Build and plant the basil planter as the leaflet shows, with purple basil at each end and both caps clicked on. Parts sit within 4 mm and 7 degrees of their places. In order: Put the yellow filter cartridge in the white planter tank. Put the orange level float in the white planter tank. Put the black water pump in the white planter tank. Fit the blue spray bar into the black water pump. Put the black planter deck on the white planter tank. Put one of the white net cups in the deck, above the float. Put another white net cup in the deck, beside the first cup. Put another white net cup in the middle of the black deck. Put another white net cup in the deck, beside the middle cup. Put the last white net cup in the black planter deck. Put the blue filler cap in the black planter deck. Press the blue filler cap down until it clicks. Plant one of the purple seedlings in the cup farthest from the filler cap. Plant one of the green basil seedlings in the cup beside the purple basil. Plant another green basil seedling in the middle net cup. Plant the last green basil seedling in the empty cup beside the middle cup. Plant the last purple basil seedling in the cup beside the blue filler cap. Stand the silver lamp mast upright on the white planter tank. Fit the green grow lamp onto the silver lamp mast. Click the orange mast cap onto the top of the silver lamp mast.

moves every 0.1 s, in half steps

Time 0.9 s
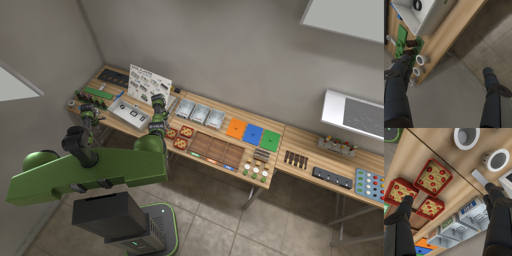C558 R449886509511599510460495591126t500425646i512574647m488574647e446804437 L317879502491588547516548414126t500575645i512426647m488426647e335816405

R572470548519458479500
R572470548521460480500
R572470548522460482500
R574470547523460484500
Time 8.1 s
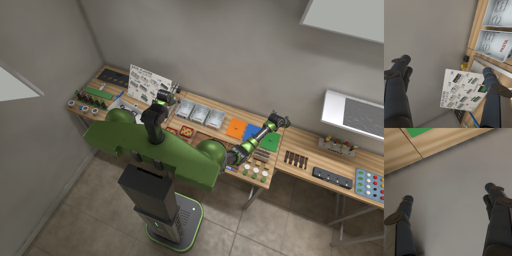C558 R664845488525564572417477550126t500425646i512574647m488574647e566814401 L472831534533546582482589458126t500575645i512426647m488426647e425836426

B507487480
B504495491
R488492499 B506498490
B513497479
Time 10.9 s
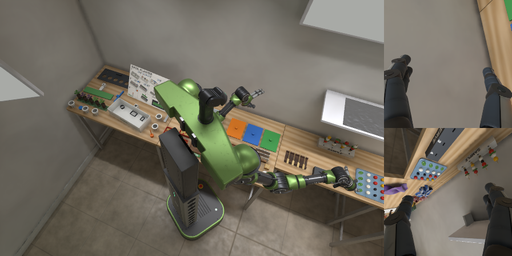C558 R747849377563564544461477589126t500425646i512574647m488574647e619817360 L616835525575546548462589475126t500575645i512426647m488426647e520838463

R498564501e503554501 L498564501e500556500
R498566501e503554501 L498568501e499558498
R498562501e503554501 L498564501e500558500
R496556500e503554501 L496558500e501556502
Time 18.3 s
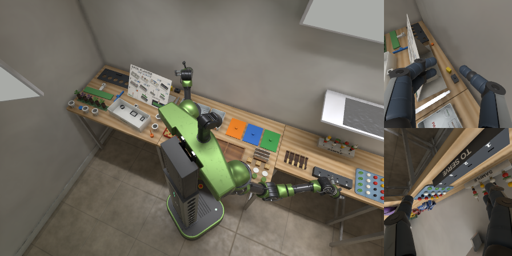C558 R747890377563564544461477589126t500425646i512574647m488574647e619859360 L473839600445556562581517557041t500530646i512472647m488472647e491869499

hold
hold
hold
L493510504500494496500
L485522510501488493500
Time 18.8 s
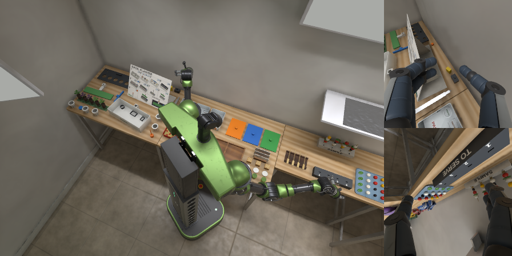C558 R747890377563564544461477589126t500425646i512574647m488574647e619859360 L473839600445556561580516557041t500530646i512472647m488472647e492869499

L475542522500478487500
L468558530500470482500
L462572535501464479500
L458582540502462479500
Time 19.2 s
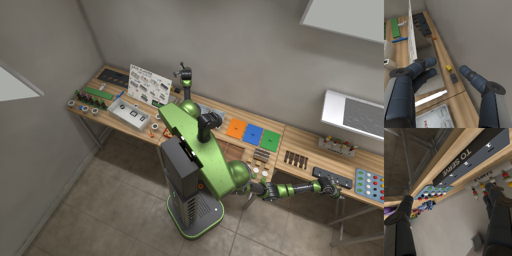C558 R747890377563564544461477589126t500425646i512574647m488574647e619859360 L469847604442561553572510568041t500530646i512472647m488472647e491869499

L454592542504460478500
L452598543506458477500
L450604542509458478500
L450610542510458477500
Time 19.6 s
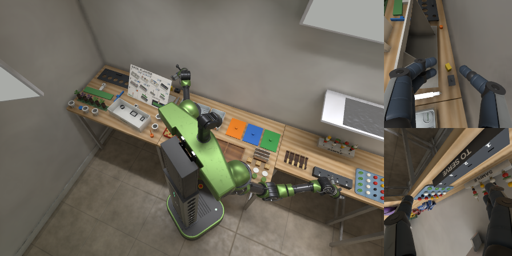C558 R747890377563564544461477589126t500425646i512574647m488574647e619859360 L461862611439568541556500583041t500530646i512472647m488472647e490869499

L450616542511460478500
L450622542512462480500
L452622538515464481500
L455618535516470483500
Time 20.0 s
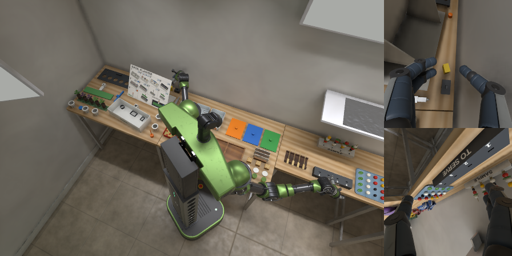C558 R746890377563564544461477589126t500425646i512574647m488574647e619859360 L453881617439573532536490593041t500530646i512472647m488472647e489868501

L463600528512476485500
L473578521510484488500
L483548511
L491524505504496495500
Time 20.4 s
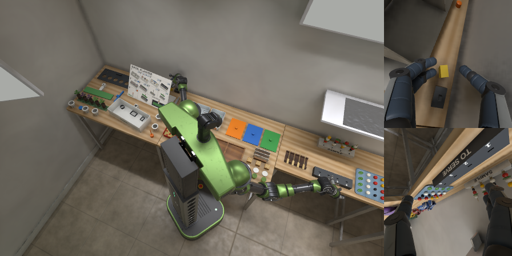C558 R746889378563564544461477589126t500425646i512574647m488574647e619859360 L449896622441575529524482595041t500530646i512472647m488471647e487866503

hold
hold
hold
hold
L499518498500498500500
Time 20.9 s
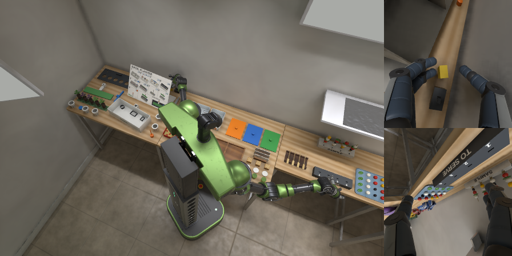C558 R746890377563564544461477589126t500425646i512574647m488574647e619859360 L448897622442576530523481595041t500530646i512472647m488471647e487866503

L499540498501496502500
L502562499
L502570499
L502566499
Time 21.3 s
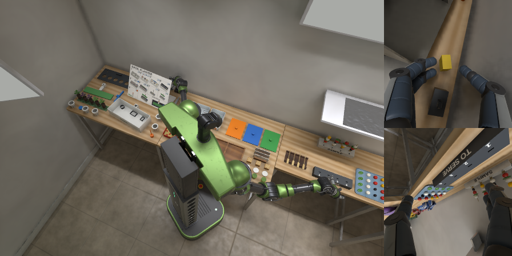C558 R746890377563564544461477589126t500425646i512574647m488574647e619859360 L448905622441575529522481596041t500530646i512472647m488471647e487866503

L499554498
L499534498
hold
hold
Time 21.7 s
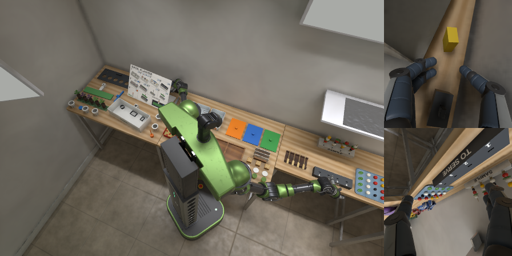C558 R746890377563564544461477589126t500425646i512574647m488574647e619859360 L448912622441575529522481596041t500530646i512472647m488471647e487866504

hold
hold
L495498498498500505500
L489498501497502511500
L482498505493504522500
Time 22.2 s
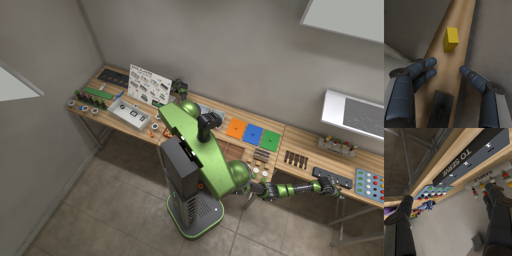C558 R746890377563564544461477589126t500425646i512574647m488574647e619859360 L448912622439574528522482596041t500530646i512472647m488471647e487865504

L476500506491504530500
L472500507490506532500
L472500507491506530500
L474500507492504524500
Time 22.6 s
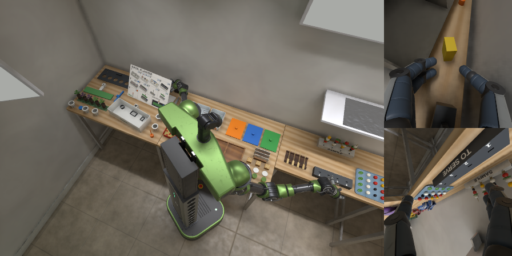C558 R746890377563564544461477589126t500425646i512574647m488574647e619859360 L444912623429565527528490596041t500529646i512472647m488471647e487863507

L474500507495502516500
L471500506
L470498507t500502500
L467498506
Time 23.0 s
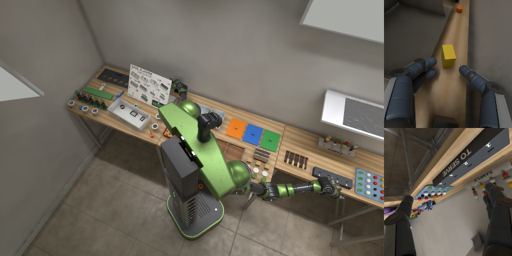C558 R747890377563564544461477589126t500425646i512574647m488574647e619859360 L440912625425560527529494595041t500530646i512472647m488471647e486861509

L466500504
L466500504
L470500502t500499500
L478498500
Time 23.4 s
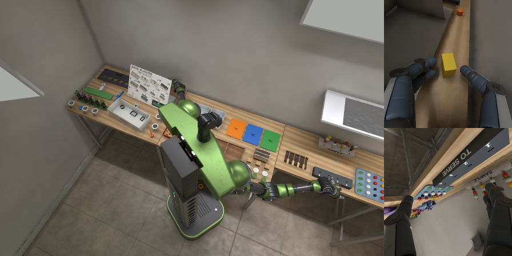C558 R746889378563564544461477589126t500425646i512574647m488574647e619859360 L435913626425560526529495596042t500531646i512472647m488471647e484859511

hold
hold
hold
hold
Lt500491500i500508500m500508500
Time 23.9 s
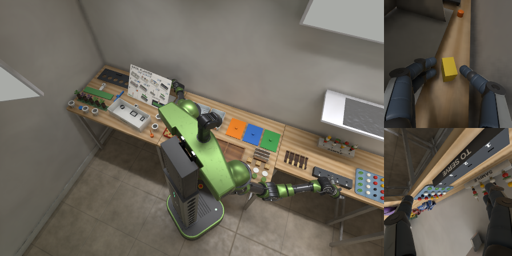C558 R746890378563564544461477589126t500425646i512574647m488574647e619859360 L433913626425560526529495596041t500530646i512472647m488472647e483858512

Lt500488500i500512500m500512500
Lt500488500i500512500m500512500
Lt500489500i500512500m500512500
Lt500494498i500504499m500504499
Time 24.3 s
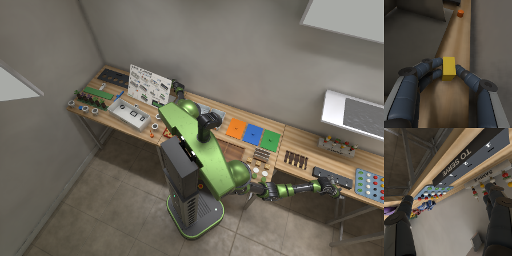C558 R746890378563564544461477589126t500425646i512574647m488574647e619859360 L433913626425560526529495596017t500518646i512483647m488484647e483858512

Lt500487494i500509496m500509496
Lt500480490i500515493m500514493
Li500516493m500516493
Lt500482492i500517493m500517493
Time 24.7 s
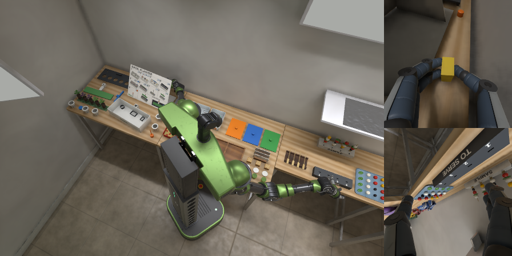C558 R746890378563564544461477589126t500425646i512574647m488574647e619859360 L433913626425560526529495596014t500515644i512483646m488484646e483858512

hold
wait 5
L498478496499500503500
L495458498498498505500
L487426497495492512500
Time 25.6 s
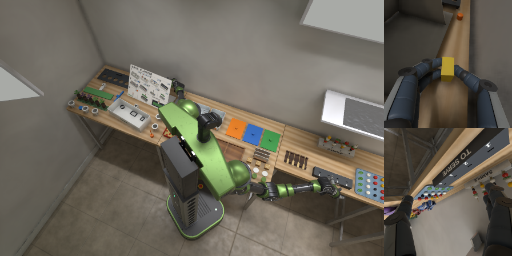C558 R746890378563564544461477589126t500425646i512574647m488574647e619859360 L433909626424559525529496596014t500515644i512483646m488484646e483858511

L480402497490486516500
L477378494490480521500
L475364490491478522500
L479356486493476522500
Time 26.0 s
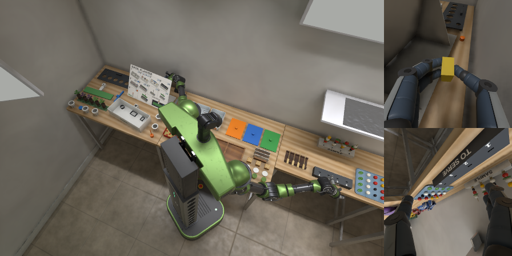C558 R746890378563564544461477589126t500425646i512574647m488574647e619859360 L429891625416552515519503598014t500515644i512483646m488484646e484856514

L487350484497476520500
L494348480500476518500
L502348477505478513500
L511348474509482509500
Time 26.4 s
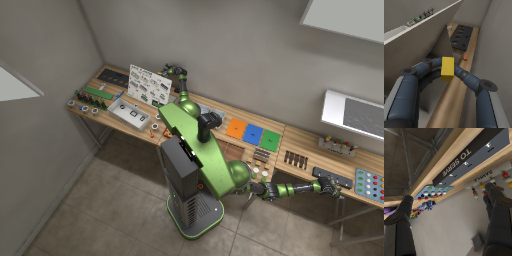C558 R746890378563564544461477589126t500425646i512574647m488574647e619859360 L428867623410544504507504600014t500515644i512483646m488484646e486853517

L518352470513486504500
L528354467521494501500
L534362462527504495500
L535382455532516492500
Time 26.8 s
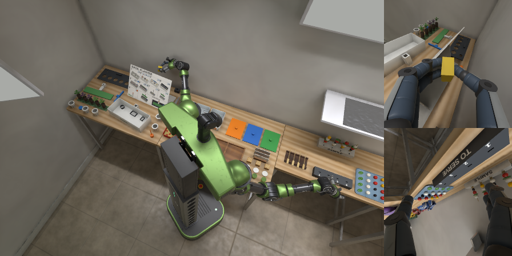C558 R746890378563564544461477589126t500425646i512574647m488574647e619859360 L432845618410544507505492600014t500515644i512483646m488484646e488853517

L527410443533524490500
L510448418529530490500
L489482395520532490500
L471514378507528492500
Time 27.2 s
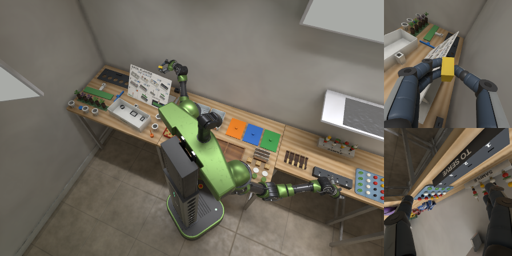C558 R747890378563564544461477589126t500425646i512574647m488574647e619859360 L434837606416547528519478596014t500515644i512483646m488484646e487864506

L458538371494522496500t500483493i500518493
L453556374483518498500
L453570378474516498500
L457578385467520497500
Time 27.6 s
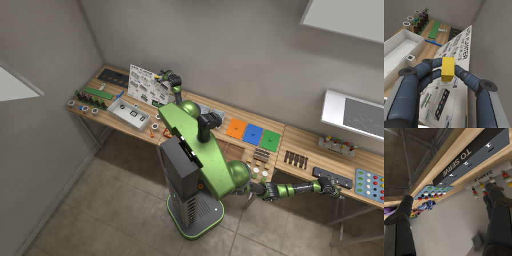C558 R746890377563564544461477589126t500425646i512574647m488574647e619859360 L427846587420551532529486595014t500515644i512484646m488484646e483874489

L464584395464524496500
L478580417468532494500
L494570440476538492500
L511552469488544490500
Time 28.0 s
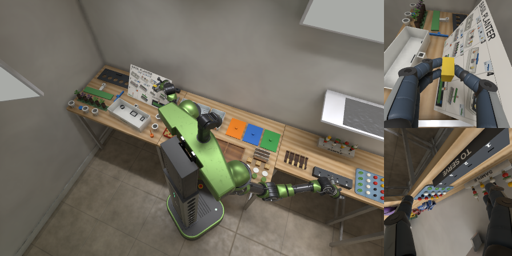C558 R746890377563564544461477589126t500425646i512574647m488574647e619859360 L424859574428558537545500589014t500515644i512484646m488484646e482880477

L523534493498544492500
L526516507505538493500
L523506510508528494500
L515500508506518495500
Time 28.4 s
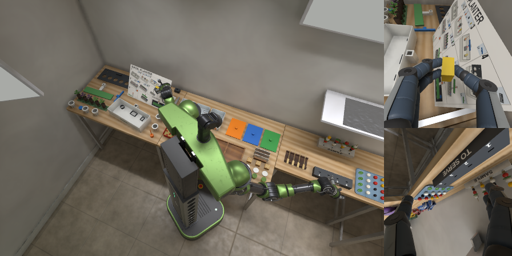C558 R747890377563564544461477589126t500425646i512574647m488574647e619859360 L428862575439560551562496578014t500515644i512484646m488484646e482881471

hold
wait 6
L497500499
hold
hold
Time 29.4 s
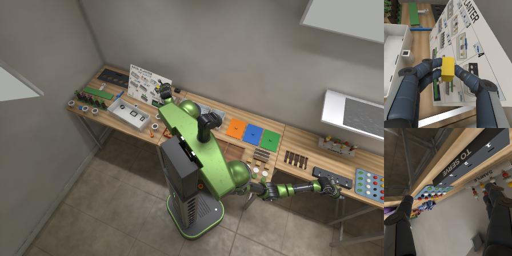C558 R747890377563564544461477589126t500425646i512574647m488574647e619859360 L429862576441560553564495577014t500515644i512484646m488484646e481881471

B497500501
B491501503
L496500497 B482502507
B473503511
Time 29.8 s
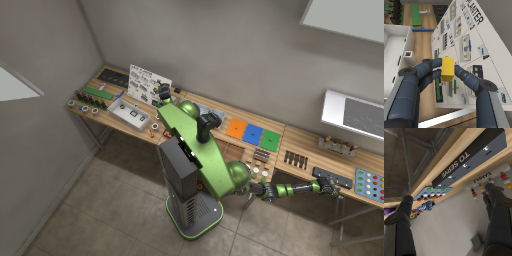C558 R744890378562565545460477589126t500425646i512574647m488574647e616859359 L425862574440560553563495577014t500515644i512484646m488484646e477881469

Lt500484494m500517493 B464503515
L492500497502500499500 B455504518
B448504521
B442505524
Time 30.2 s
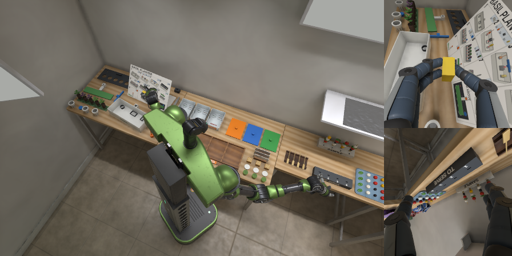C558 R727890382560564548455477587126t500425646i512574647m488574647e601859356 L398862560437560550559495581014t500516645i512484646m488484646e457881458

B438505526
B434505527
B432505528
B431505528
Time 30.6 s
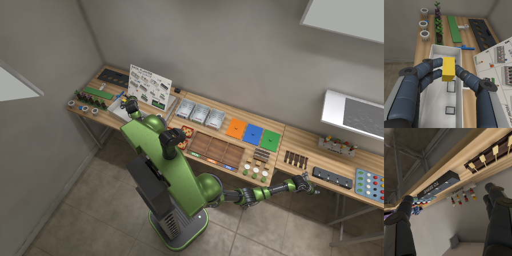C558 R703890386556564552448477583126t500425646i512574647m488574647e579859350 L360862537434560545552495585014t500516645i512484646m488485646e427881441

B431505528
L501498497 B432505528
B435505527
B440505525
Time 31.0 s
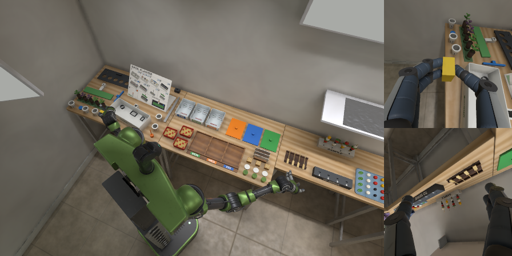C558 R676889388551564557442477578126t500425646i512574647m488574647e556859342 L322862510430560539545494589014t500516645i512484646m488485646e397881419

B445505522
B451504520
B459503517
B468503514
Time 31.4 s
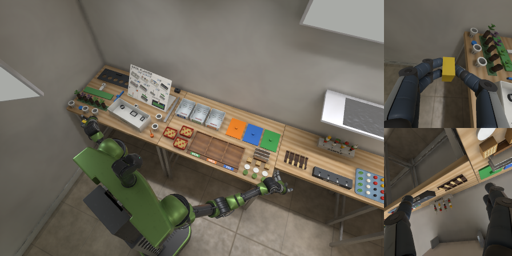C558 R657889388548564560437477574126t500425646i512574647m488574647e540859335 L296862488428560535540494592014t500516645i512484646m488485646e377881402

B476502510
B485501506
hold
hold
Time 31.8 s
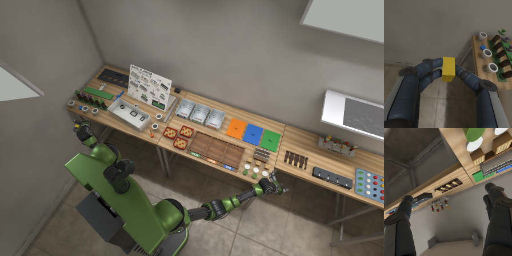C558 R651889387546564561436477573126t500425646i512574647m488574647e535859332 L288862480427560533538494592014t500516645i512484646m488485646e370881396

hold
hold
hold
hold
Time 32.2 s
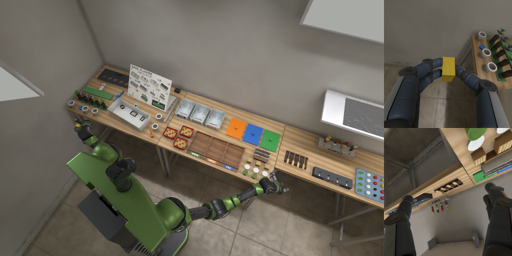C558 R652890388546564561436477573126t500425646i512574647m488574647e535859332 L289862481427560533538495592014t500516645i512484646m488485646e371881396

hold
hold
hold
hold
